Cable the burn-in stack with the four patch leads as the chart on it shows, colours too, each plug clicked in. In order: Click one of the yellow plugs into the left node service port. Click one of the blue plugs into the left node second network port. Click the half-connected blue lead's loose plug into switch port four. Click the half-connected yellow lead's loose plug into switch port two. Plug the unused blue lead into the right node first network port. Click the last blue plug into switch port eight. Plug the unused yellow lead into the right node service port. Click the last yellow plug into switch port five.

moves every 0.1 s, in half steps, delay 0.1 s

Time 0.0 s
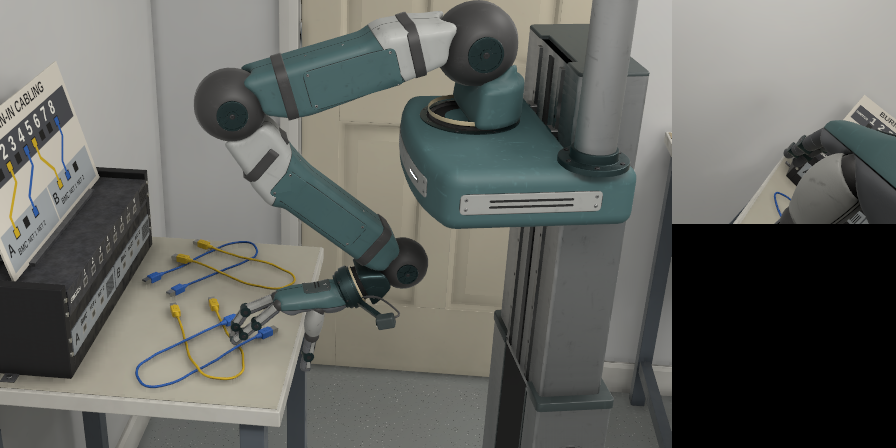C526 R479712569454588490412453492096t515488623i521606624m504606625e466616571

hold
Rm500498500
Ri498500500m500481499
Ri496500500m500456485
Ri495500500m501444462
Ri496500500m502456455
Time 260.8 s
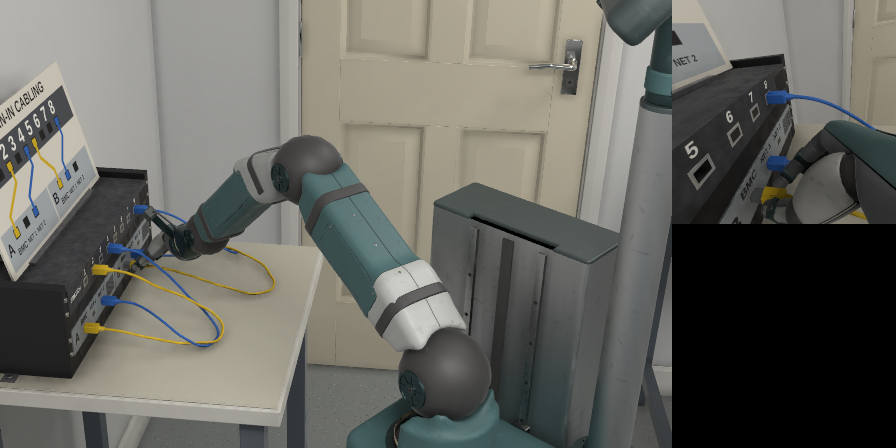C526 R412725659425566508515505599004t515533624i516559625m507545562e492639570

R500500503492504499500
R498498501493502498500
R497498500
R496498498503498500500
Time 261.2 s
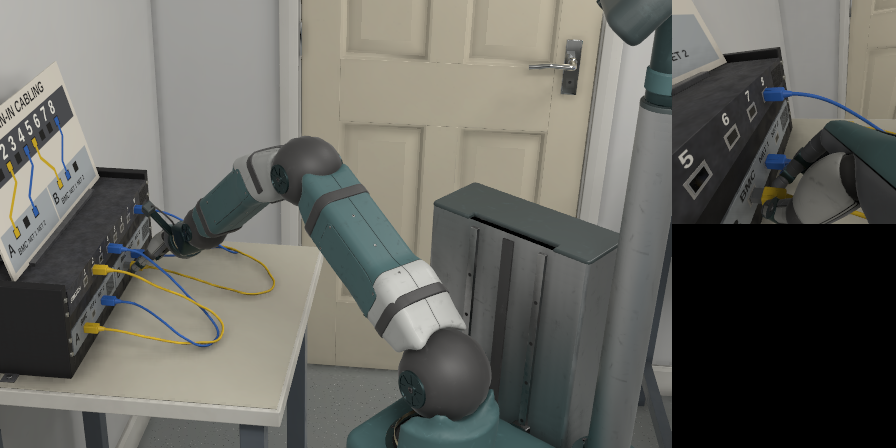C526 R412725660426567506517510598004t514533624i516558625m507545562e492639570

R495498497508496501500
R496498495515494503500t503513497i502488496
R496500495520492502500t503515496i502486495
R496500498516494500500t503517494i503483493
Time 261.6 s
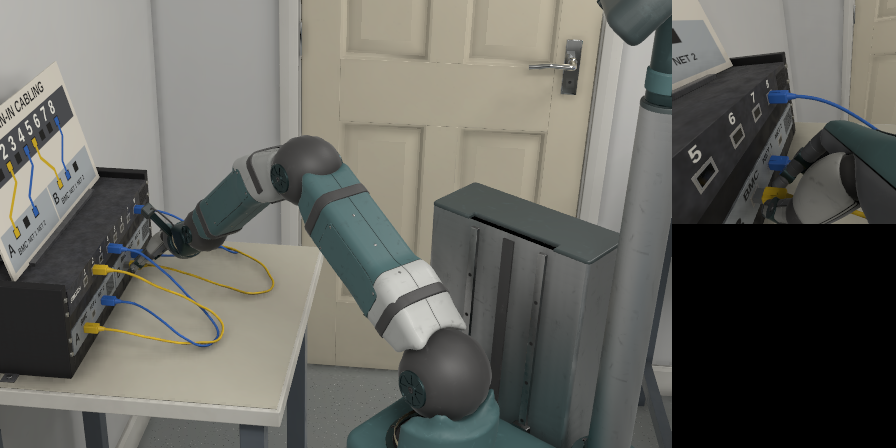C526 R411724659426566508515505599003t514534624i516559625m507545562e492639569

R492502499t503518493i503481492
R491502502492502499500t503520492i504479491
R493502501482506499500t504521492i504478490
R494500499
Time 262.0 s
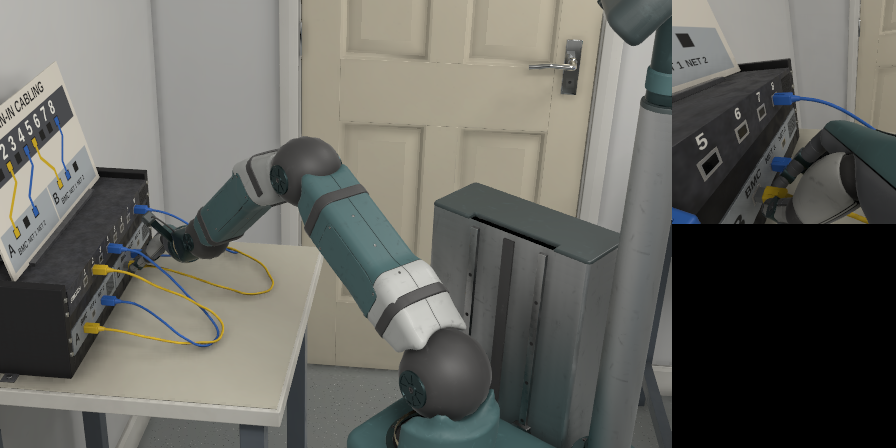C526 R411725659425566510513500599003t515534624i516558625m507545562e492639570

R493498498501500502500
R496500498506498501500
hold
Ri504479491
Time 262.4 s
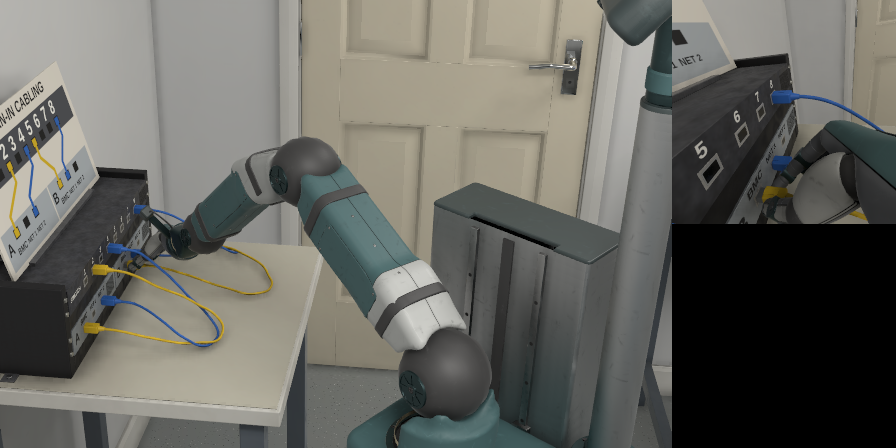C526 R411724659425566508514504599002t515535624i516558625m507545562e492639570

hold
R497500500t503515495i503485494
Rt501504499i501495499
R500500500t500499500i500501500
Rt500496500i499503500
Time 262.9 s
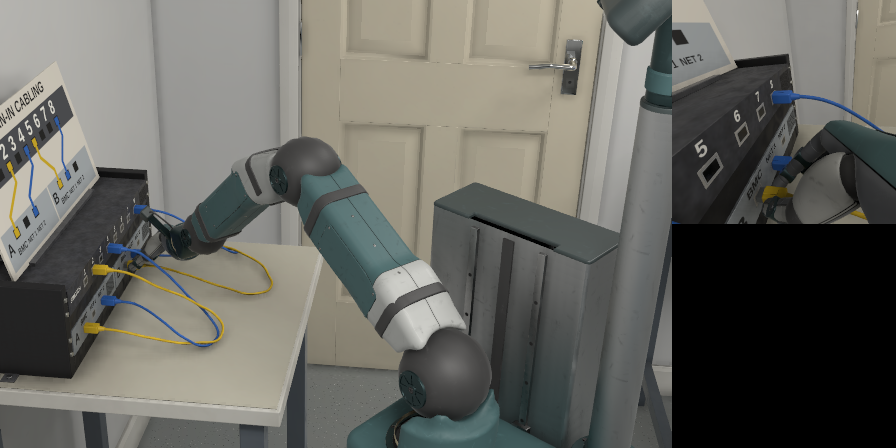C526 R411724659425566508514504599003t515534624i516559625m507545562e492639570

Rt500496500i499503500
hold
R502500499
R513502497500502500500i500501500m500499505
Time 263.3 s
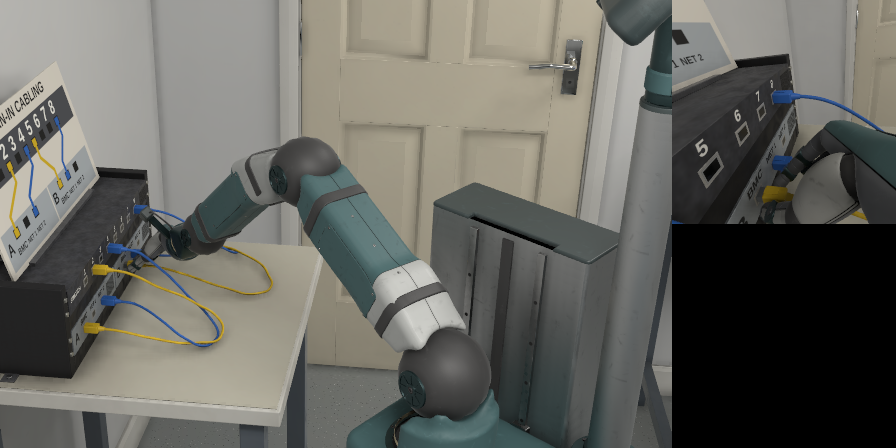C526 R410725659425566508514504599009t515530624i515562625m507545562e492639570

R522502495i500501500m500499504
R526502494500502500500i500501500m500497505
R525502496500502500500i500501500m499499506
R516502497
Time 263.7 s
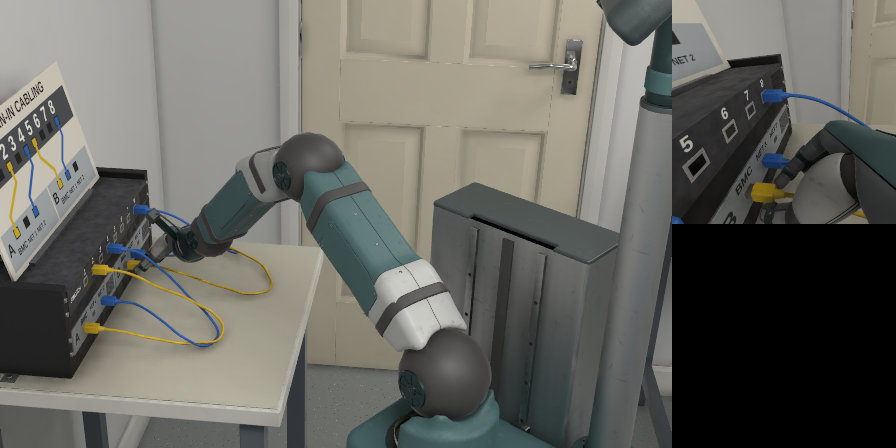C526 R414725658426566509515504599009t515530624i515563625m507544566e493637569

Rm500501504
Rm500501503
hold
Rt500505500i500495500m500500502
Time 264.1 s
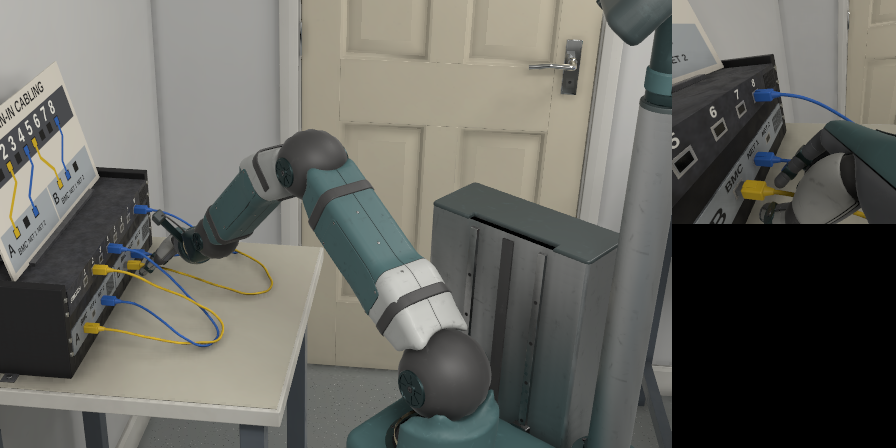C526 R416725658426566510516504599009t515530624i515564626m506543571e494636569

hold
Ri500495500m500500501
Rt501505500i501494500
Ri501494500
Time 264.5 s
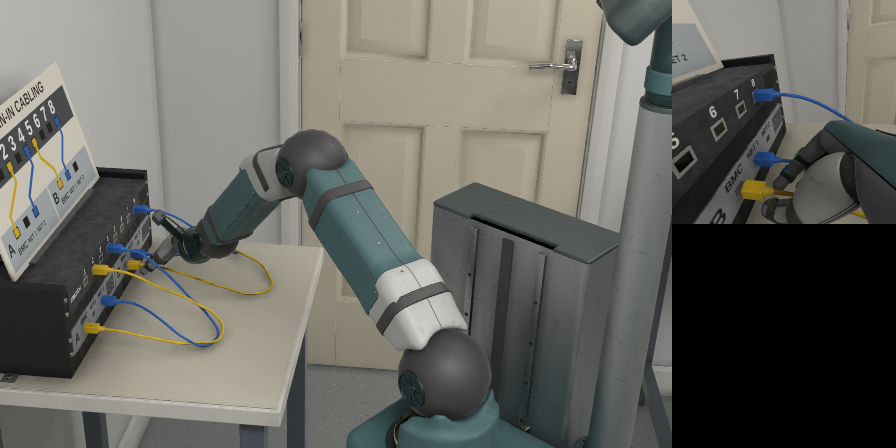C526 R416725658426566510516504599002t515534624i516559626m506543574e494636569

Rt500504500i501494500
Rt500504500i501494500
Rt500505500i501494499
Rt500505500i501493499
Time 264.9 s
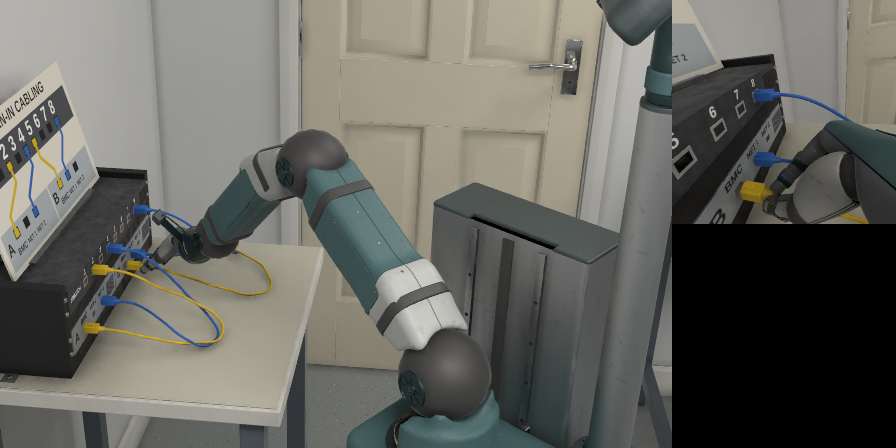C526 R416725658426566510516504599000t515537625i516555626m506543574e494636569

R498500501t500507499i501493498
Rt500505498i500495498
Rt500510497i501490497m500500499
Rt501515495i502486495m500500497
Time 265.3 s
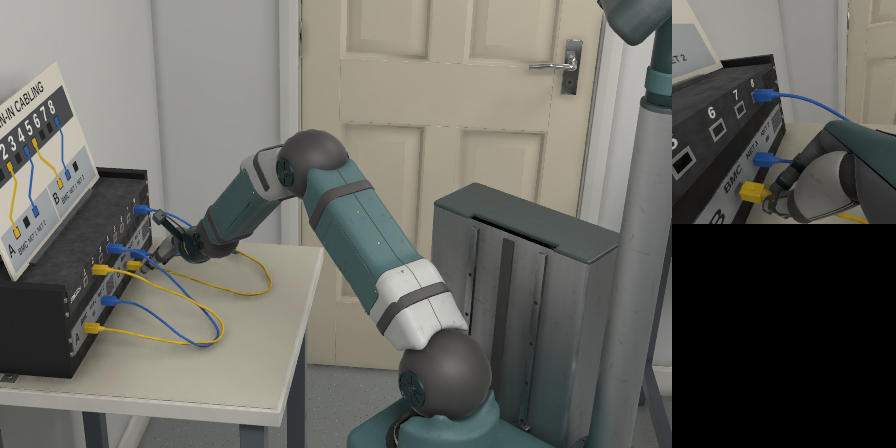C526 R417725658426566510516504599000t515538625i516553626m506544574e494636569

Rt501517495i502486495
R496500498m500500497
Rm500500497
R497500500m500500497
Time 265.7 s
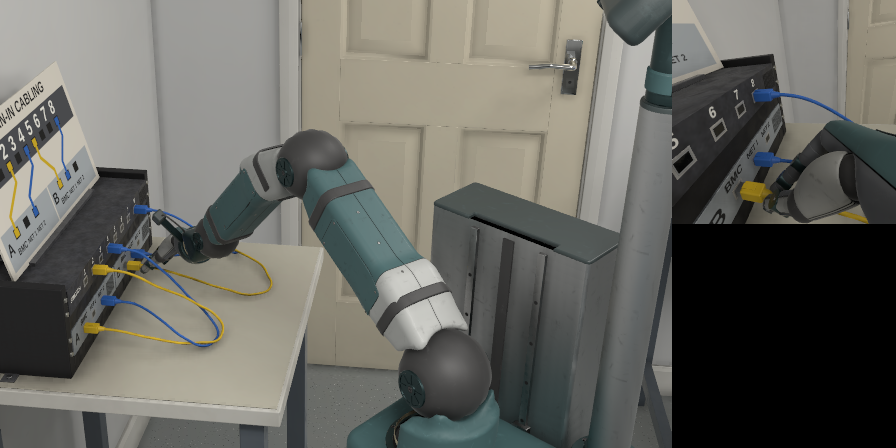C526 R416725658426566509516504599000t515539625i516553626m506544571e494636569

Rm500500497
R494500502i503484494m500500497
R490500500m500500497
R487500500m500500497
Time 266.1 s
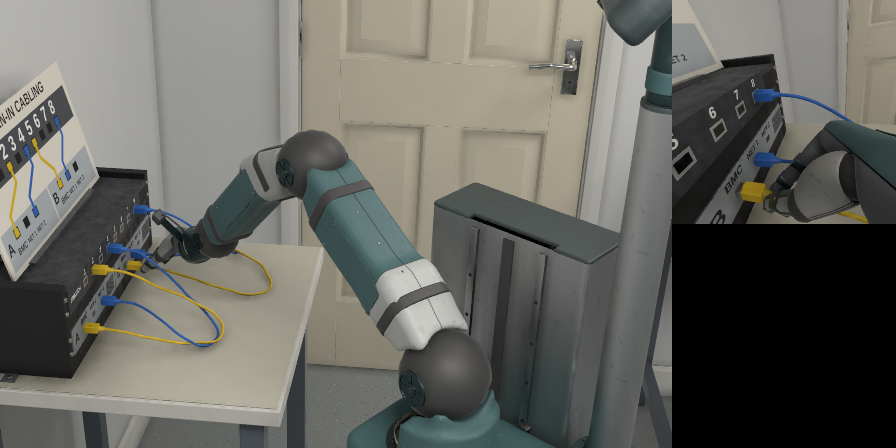C526 R416725658426566509516504599000t515540625i516554626m506544567e494637569

R484498500500498500500m500500497
R480498501m500501498
R478500502m500501498
R477502500
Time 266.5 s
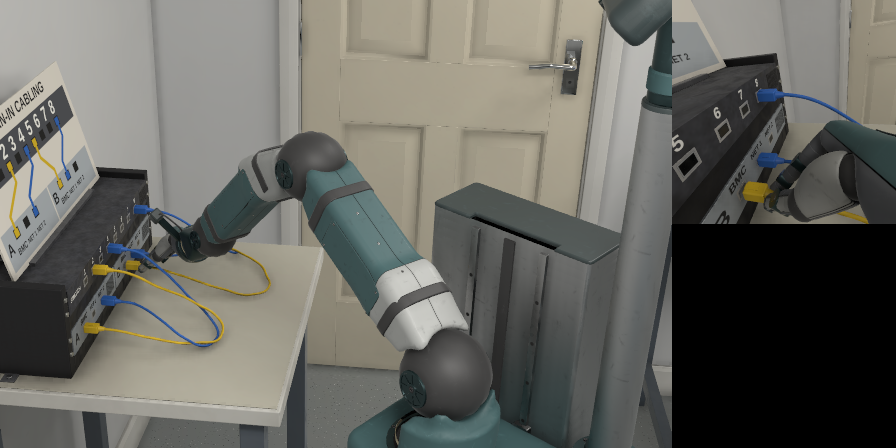C526 R415725659426566509516505599000t515540625i516554626m506544564e493637569

R478500498500498500500
R479498496t502512495
R480498498i502486495
R480502501501498502500
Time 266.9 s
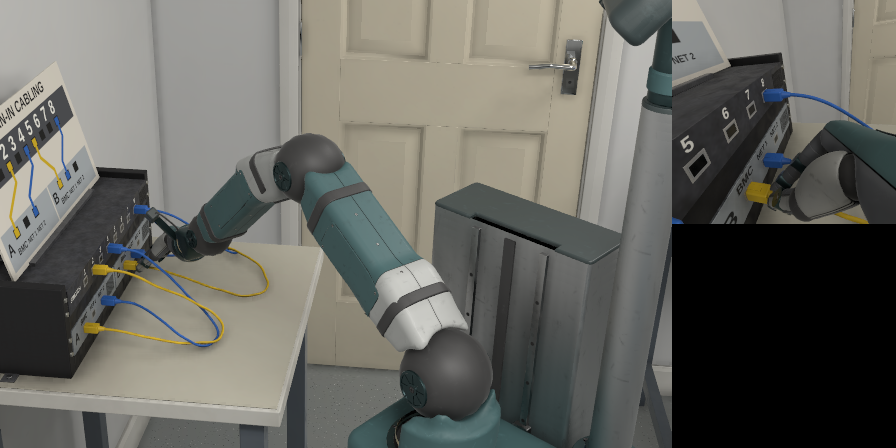C526 R413725659426567508515505599000t513543624i517552626m506545563e492638569

R480502501
R480500498
hold
hold
R483500498i502487495
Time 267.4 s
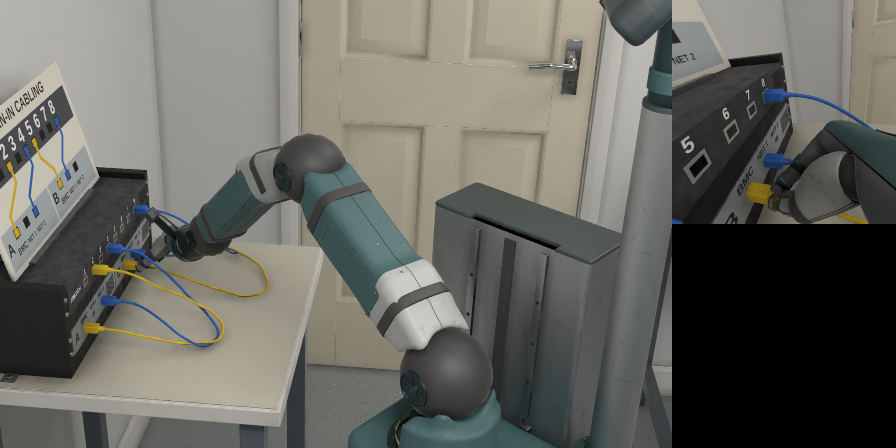C526 R413725659426566508515505599000t512543624i517551626m506545563e492638569

R487500497t504505498i501494497m500500503
R492500496t503494500i499506500m500499506
R495500497500500500500t503488501i498515501m500499510
R499498498t503487501i498518501m500499509
R505492496t503488500i498519499
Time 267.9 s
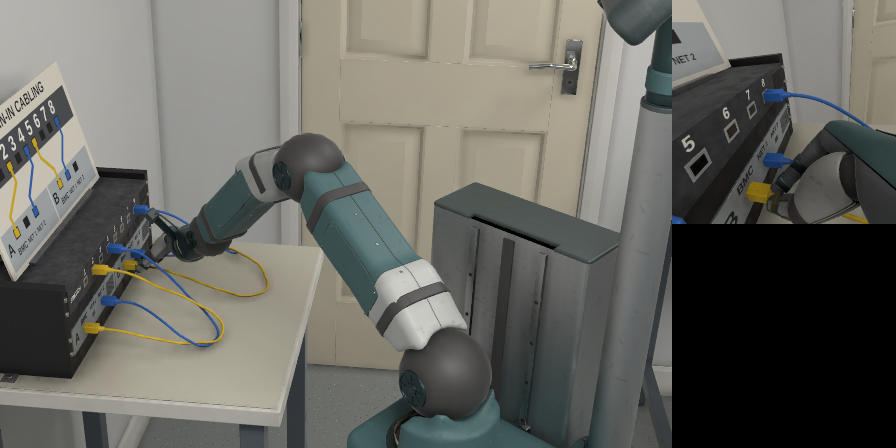C526 R413725658426566508515505599000t513538624i516553626m506544568e493638569

R527468496501504502500t501495500i499513497
R547438491501506502500t500499500i500501499
R546414486503506503500i500496500
R530408483504504505500i500495501
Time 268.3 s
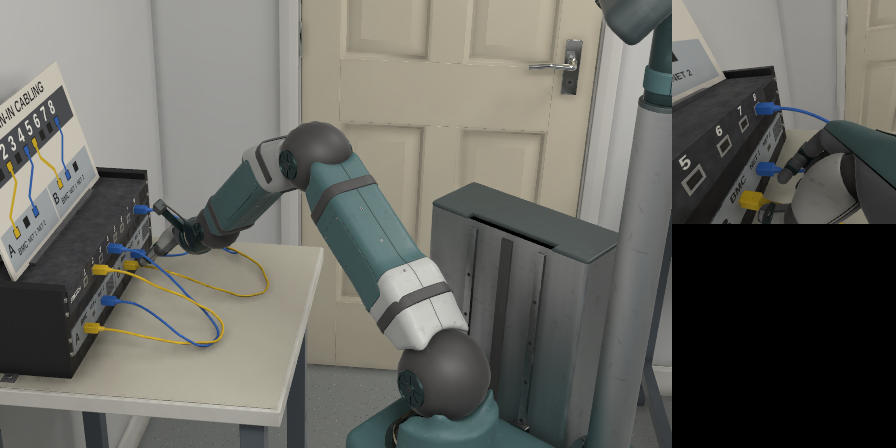C526 R419718657425566510517504598014t516528624i515570624m506543574e496631566

R511414468504500505500
R497428448504496505500i500498500
R483460431505492506500
R470492427505490506500t500501500i500499500
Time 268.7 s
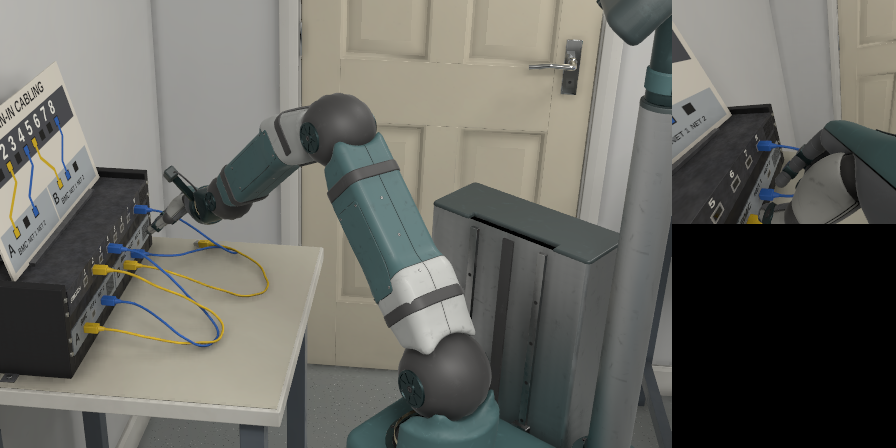C526 R423699650423562513518502598011t515529625i515565625m506543574e503618557

R461522449503490503500
R463540476501494502500
R471544493500496500500
R482534499500498500500
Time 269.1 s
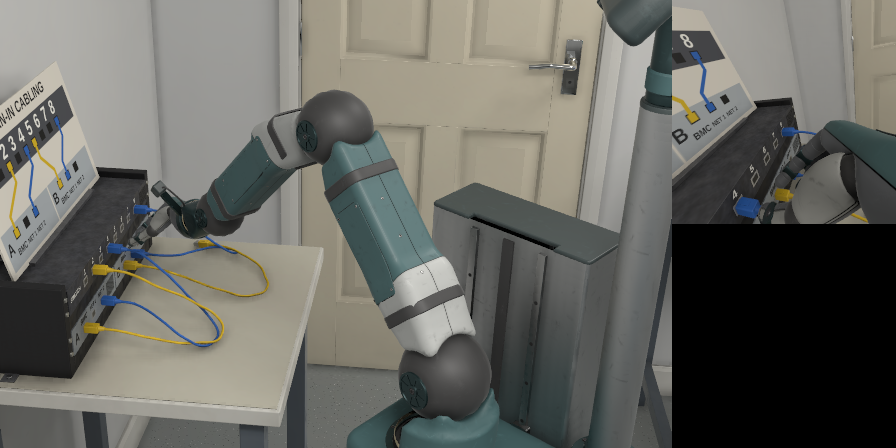C526 R417701640420560510512500599010t516529625i515565625m506543574e501618554

R490518500
hold
hold
hold
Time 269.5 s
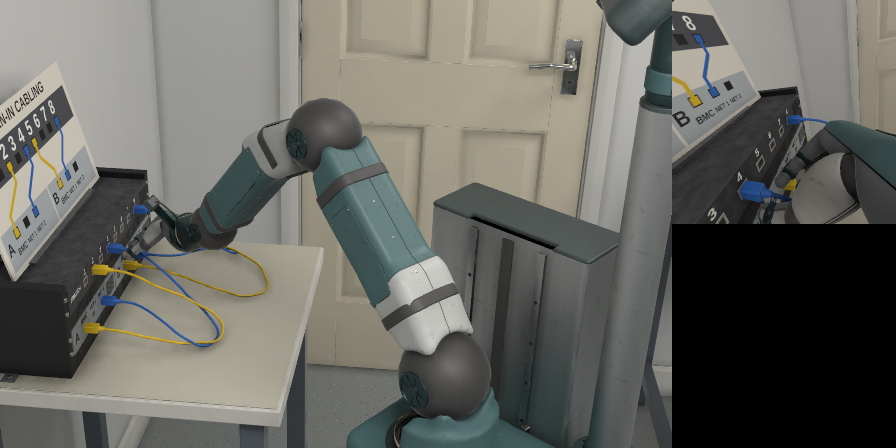C526 R413707640420560508510500599010t516529625i515565625m506543574e498621556

hold
Rt499505500i500496500
hold
Rt500505500i501496500
Rt500505500i500495500
R498500501t500505500i500496500
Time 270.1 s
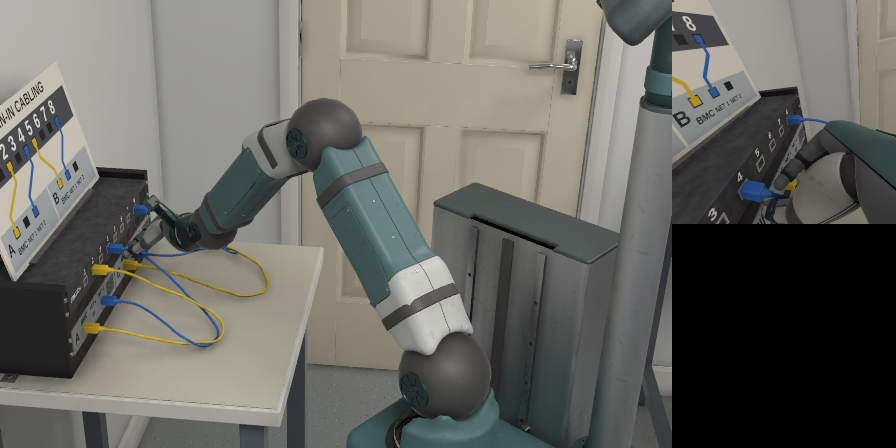C526 R413707640420560508510500599004t515533625i515562625m506543574e498621556

R497498500t500505500i500496500
R494498499500500500500t500505500i501495500
R493500501t500506500
R490500500500498500500t501507500i501495500
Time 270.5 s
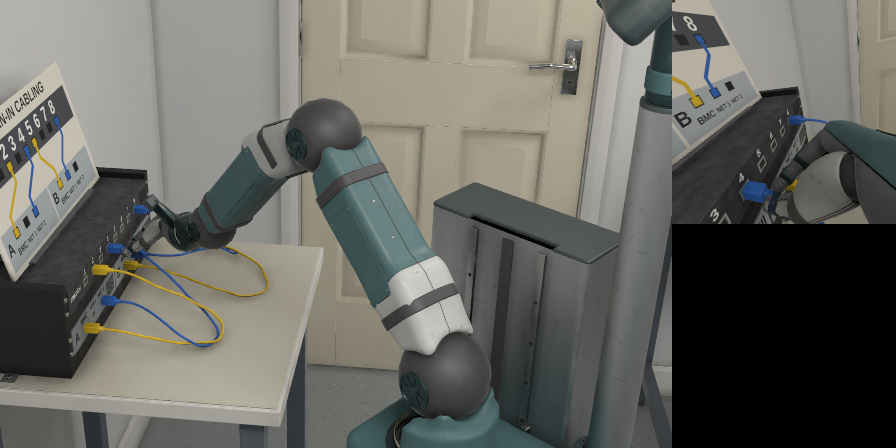C526 R413707640420560508510500599000t515538625i516557625m506543574e498621556

R488500502i501494499
R487502503t501502499i501493499
R487502503i501493498
R484500500500498500500
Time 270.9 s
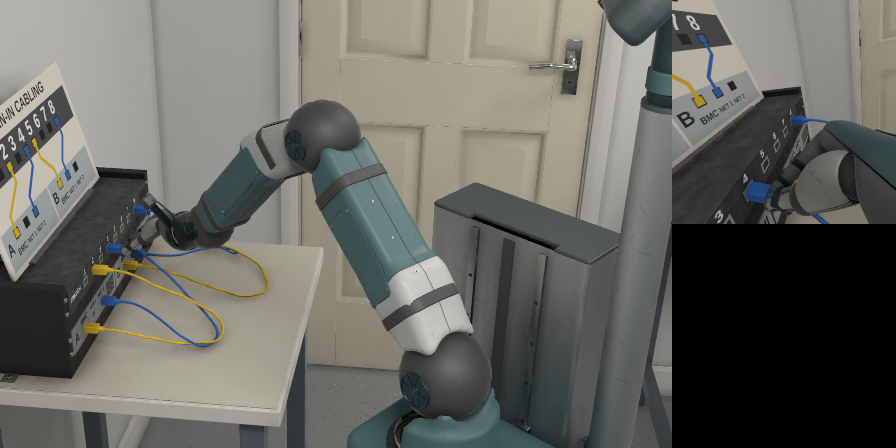C526 R412707640420560508510500600000t513541626i516554626m506543574e497621556

R482498497t502505498i500497499
R482500497t502510497i501493498m500500499
R480502501t503514496i502488496m500500497
R480502501t504515495i503486495
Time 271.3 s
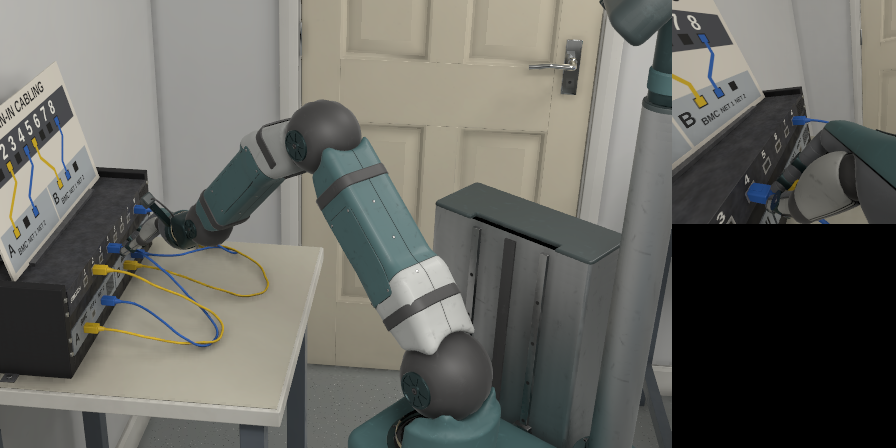C526 R411706640420560507509500600000t513540625i516553626m506543574e497621556

R480502498m500500497
Rm500500497
Rm500500497
Ri501487495m500500497
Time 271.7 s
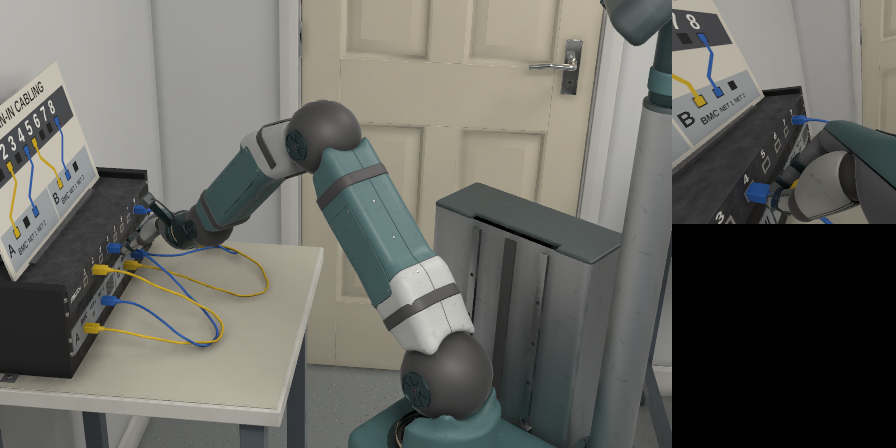C526 R412706640420560507509501600000t514542624i518552626m506543571e497622556

Rm500500497
hold
R483502498t503506497i501493497m500500501
R487502497t502495500i499505500m500500505
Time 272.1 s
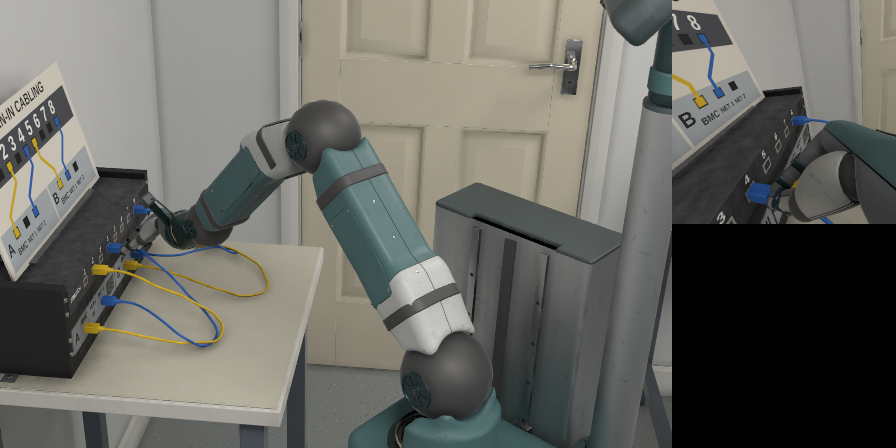C526 R411706640420560507509500600000t513542624i516552626m507543567e497621556

R492502496t502487500i498513500m500500506
R495502497t503486500i499513499m500500506
R499498498500500500500t502488500i499513499m500500502
R507492499t500495500i499512500m500500502
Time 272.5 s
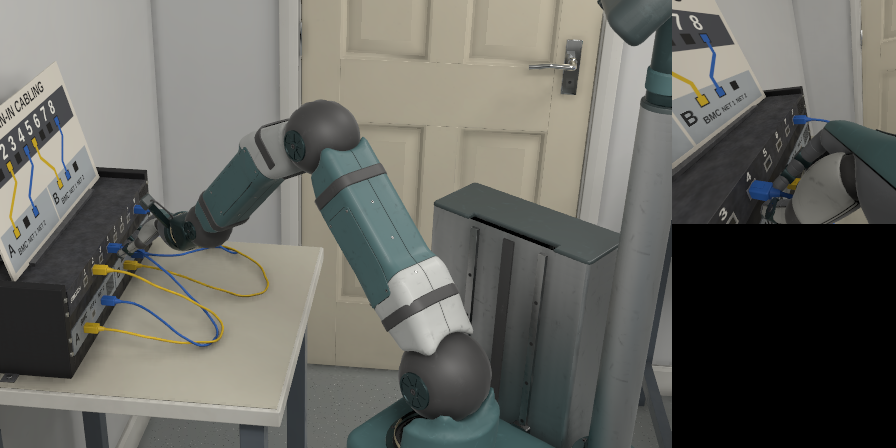C526 R411706639420560507509500600007t515531624i516561625m507543573e497621556

R539470494500504500500t500499500i500506500
R571446489502506499500i500499501
R577444484507502489500t500501500
R561456484513492474500
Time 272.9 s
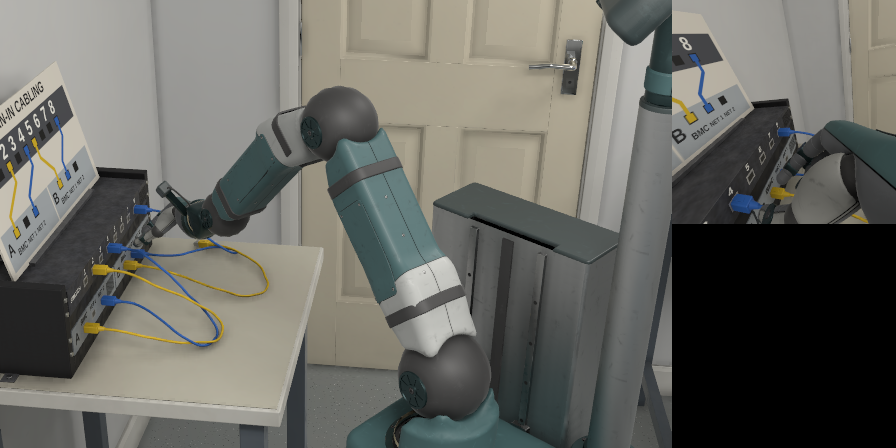C526 R419700638421560510512499599014t515528624i515569625m507543574e503615552

R535476482517480461500i500498500
R516490482521470452500
R507498479524464450500
R505500481522464451500
